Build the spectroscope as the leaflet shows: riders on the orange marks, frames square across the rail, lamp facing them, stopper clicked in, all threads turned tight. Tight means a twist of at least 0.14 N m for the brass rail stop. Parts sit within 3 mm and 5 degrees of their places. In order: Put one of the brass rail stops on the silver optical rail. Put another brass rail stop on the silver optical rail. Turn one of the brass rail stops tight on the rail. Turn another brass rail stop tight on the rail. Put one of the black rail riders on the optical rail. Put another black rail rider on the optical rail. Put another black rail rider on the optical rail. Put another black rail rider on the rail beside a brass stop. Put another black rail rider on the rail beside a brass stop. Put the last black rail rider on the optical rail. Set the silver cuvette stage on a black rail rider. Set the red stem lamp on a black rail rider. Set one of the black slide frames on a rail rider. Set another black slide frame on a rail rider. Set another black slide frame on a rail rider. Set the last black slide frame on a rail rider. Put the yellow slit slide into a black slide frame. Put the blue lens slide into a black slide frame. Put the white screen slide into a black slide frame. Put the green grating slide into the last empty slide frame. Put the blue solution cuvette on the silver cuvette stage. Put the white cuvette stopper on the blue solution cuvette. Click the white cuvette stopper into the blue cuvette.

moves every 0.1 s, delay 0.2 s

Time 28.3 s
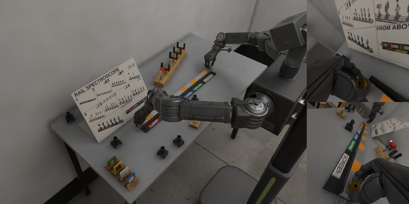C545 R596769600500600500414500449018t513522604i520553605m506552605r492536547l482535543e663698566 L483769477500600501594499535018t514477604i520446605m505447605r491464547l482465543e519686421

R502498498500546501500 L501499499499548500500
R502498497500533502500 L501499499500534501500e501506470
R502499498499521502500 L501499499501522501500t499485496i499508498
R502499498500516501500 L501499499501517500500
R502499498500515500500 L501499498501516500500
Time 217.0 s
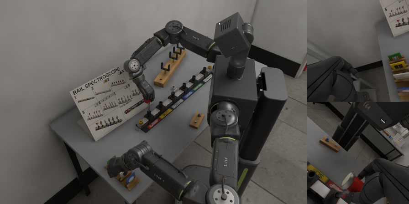C545 R494739489501600502574500433015t512520604i512557605m505538553r491536547l482535543e528674548 L466729377500600500597500478021t513484605i513437606m505463562r492466555l482467550e550684325

R501506500
R501506500
R501506501
R501505501
R502505501
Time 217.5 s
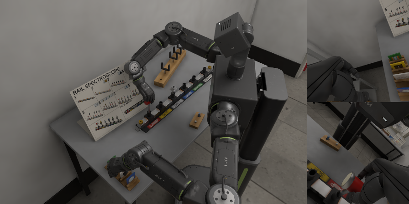C545 R494742489501600502574500433015t512520604i512557605m505538553r491536547l482535543e528676548 L466729377500600501597500478021t513484605i513437606m505463562r492466555l482467550e550684325

R502506501
R502506501
R501506501
R501506501
R501506501
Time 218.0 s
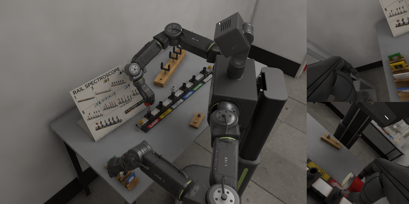C545 R494744489501600502574500433015t512520604i512557605m505538553r491536547l482535543e528677548 L466729377500600500597500478021t513484605i513437606m505463562r492466555l482467550e550684325

R501506501e498499497
Re498498497
hold
hold
hold
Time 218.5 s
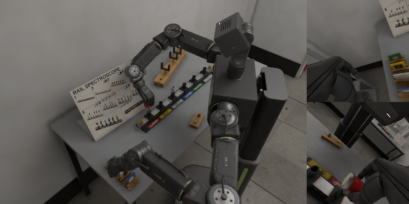C545 R494747489501600502574500433015t512520604i512557605m505538553r491536547l482535543e527677547 L466729377500600500597500478021t513484605i513437606m505463562r492466555l482467550e550684325

hold
hold
R502499501
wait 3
R501500501t501511498i502489498
R501500501500499500500t501500500i500499500
Rt500499500i500501500
R501498501500500500500t500499500i500501500
R501488501t500498500i500502500
R502476501t500497500i500502500
R502464502500502501500t500492500i500508500m500499503r500498502l500499502
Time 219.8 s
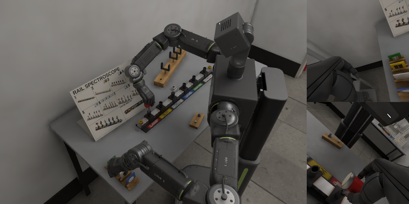C545 R494746489501600502574500433018t512518604i512560606m505538553r491536547l482535543e527677547 L466729377500600500597500478021t513484605i513437606m505463562r492466555l482467550e550684325

R503461506500505500500t500493500m500499506r500499502
R505470518500517500500m500498506r500498505l501498505e521483521
R508483532500530500500t500499500m500499506r500500504l500500503e534487534
R510493542500539501500r500500503l500500503e546491543
R511496546500543501500r500500502e553495544
